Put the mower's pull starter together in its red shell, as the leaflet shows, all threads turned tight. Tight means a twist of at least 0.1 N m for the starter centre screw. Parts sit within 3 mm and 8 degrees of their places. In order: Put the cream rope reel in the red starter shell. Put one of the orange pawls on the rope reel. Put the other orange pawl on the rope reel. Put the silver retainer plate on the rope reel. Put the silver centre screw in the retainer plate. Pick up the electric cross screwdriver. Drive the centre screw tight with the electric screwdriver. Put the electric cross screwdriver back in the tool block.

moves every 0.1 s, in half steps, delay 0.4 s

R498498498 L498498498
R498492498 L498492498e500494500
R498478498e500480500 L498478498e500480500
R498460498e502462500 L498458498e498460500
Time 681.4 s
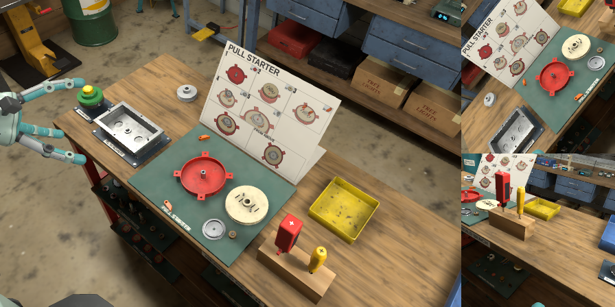C552 R552670227517512598590538480142t500418647i571541647m429541647e492710156 L427625366577553537538508408142t500582647i571459647m429459647e342646370

R498446498e504450500 L498446498e496446496
R498444498e502448500 L500442498e496442496
R500450498e498450500 L500450498e502452502
R500466498e496462502 L500464498e508470506
hold
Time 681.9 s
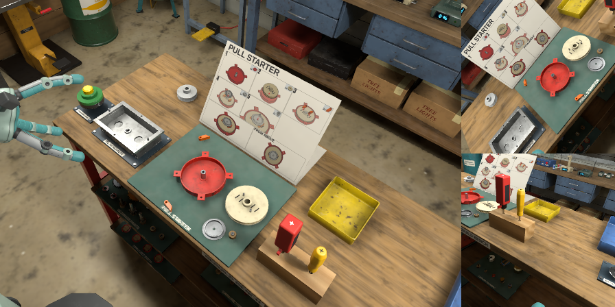C552 R552666227517512598590538480142t500418647i571541647m429541647e492704156 L427621366577553536538508408142t500582647i571459647m429459647e342640369

L498496498
hold
R498496498
hold
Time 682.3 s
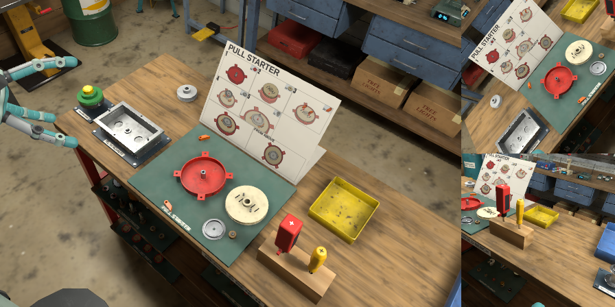C552 R552658227517512598590538480142t500418647i571541647m429541647e492697156 L427612366577553536538508408142t500582647i571459647m429459647e342633370

hold
B501502496
B503509484
B505520466
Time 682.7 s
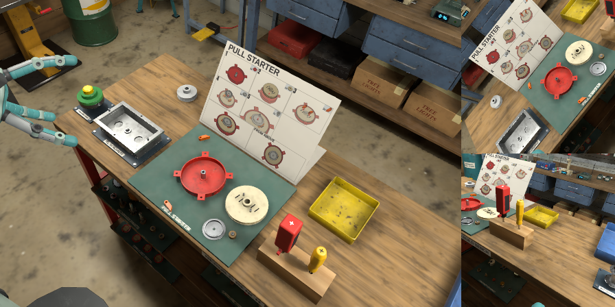C552 R552658227517512598590538480142t500418647i571541647m429541647e492697156 L427613366577553536538508408142t500582647i571459647m429459647e342633370

B508530450
B511536440
B512537437
B511534442
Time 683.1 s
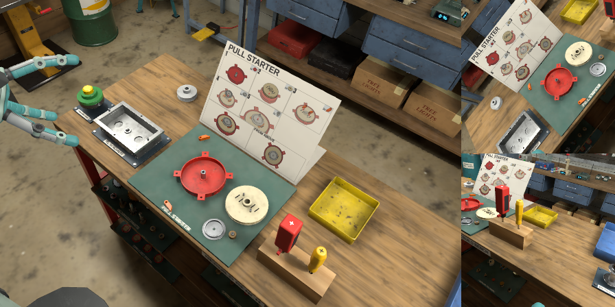C552 R551658224520512597589538477142t500418647i571541647m429541647e486697156 L430612367578553534535508407142t500582647i571459647m429459647e346633377

B508527453
B505517470
B502507487
hold
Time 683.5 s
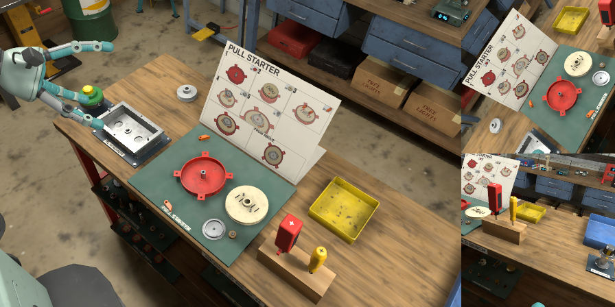C552 R537657219536512592584538462142t500418647i571541647m429541647e462697161 L443613381583552520519507402142t500582647i571459647m429459647e364633403

hold
hold
hold
hold
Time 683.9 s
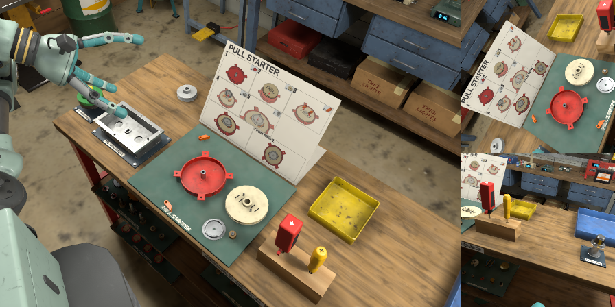C552 R533658216543512589581538455142t500418647i571541647m429541647e455697164 L451613384584553514511508401142t500582647i571459647m429459647e370633410

hold
hold
hold
hold
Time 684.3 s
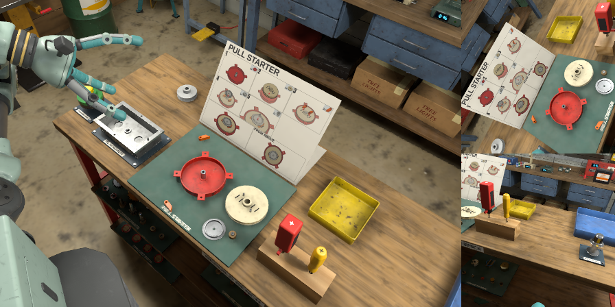C552 R533658215543512589581538456142t500418647i571541647m429541647e455697164 L451613383584553514512508401142t500582647i571459647m429459647e370633410

hold
hold
L506508500490494500500t500494500i495503500m505503500
L518520499478490503500t500488500i489506500m511506500
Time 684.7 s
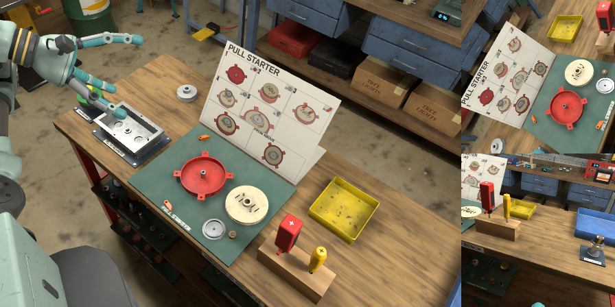C552 R533658216543512589581538456142t500418647i571541647m429541647e455697164 L451613384584553514512508401142t500582647i571459647m429459647e370633410

L532536499464482506500t500488500i490506500m510506500
L540544498454476508500t500491500i491505500m509505500
Re500500500 L548552500448470510500t500494500i490506500m510506500e514492505
L550556500444466511500t500495500i490506500m510506500e545506514
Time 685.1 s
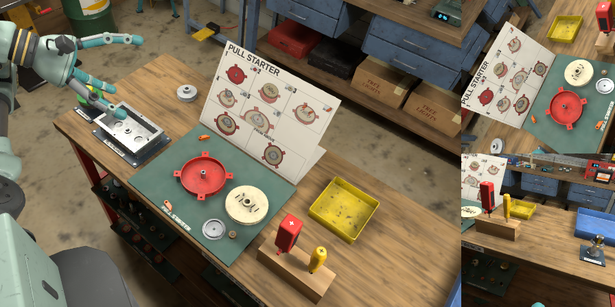C552 R533658216543512589581538456142t500418647i571541647m429541647e455697164 L451614384583553514514504401142t500579647i568461647m432461647e370633410

L554560500445464513500t500495500i490506500m510506500
L554562500445462513500t500494500i490506500m510506500
L554564500445462515500t500493500i490506500m510506500
L552566500447460514500t500492500i490506500m510506500
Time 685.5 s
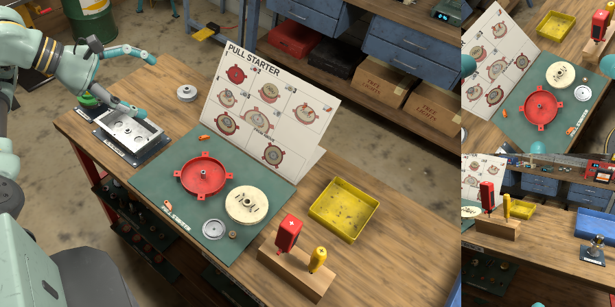C552 R533658216543512589581538456142t500418647i571541647m429541647e455697164 L459623384578561510529478407114t500567647i555468647m445468647e373633411

L552572500449458516500t500491500i490506500m510506500
L552574500451456516500t500491500i490506500m510506500
L552576498451456516500t500491500i489506500m511506500
L554576500453454518500t500491500i489506500m511506500
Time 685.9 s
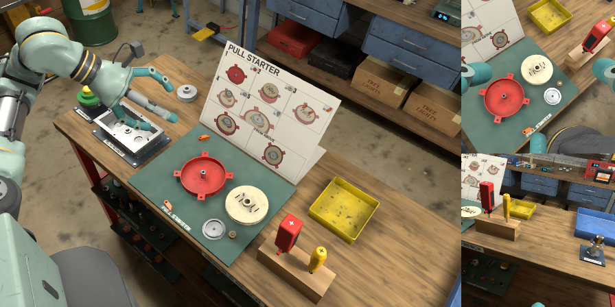C552 R533658216543512589581538456142t500418647i571541647m429541647e455697164 L469635384571570504552451430091t500559647i544475647m456475647e387639414

L554578500453454520500t500489500i495503500m505503500e562556491
L554578500455452520500t500488500i495503500m505503500e563558487
L552578500457452520500t500487500e563558481
L552578500459450522500t500497499i495502499m504502499
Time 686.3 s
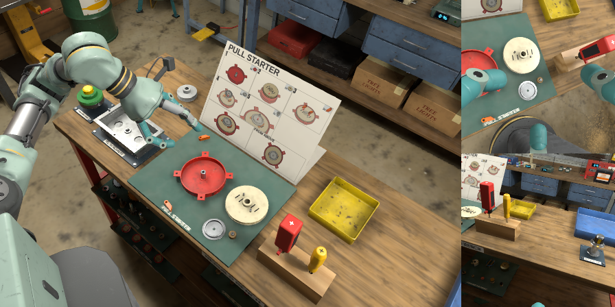C552 R533658216543512589581538456142t500418647i571541647m429541647e455697164 L479649384562578498573441465066t500548647i532482647m468482647e398648414

L552576500461450524500t500490497i485508495m515508495
L554578500461450524500t500497499i497501499m503501499
L554580500463450524500t500489497i491506496m510506496
L554586502465448526500t500499501i507496502m493496502e547534478
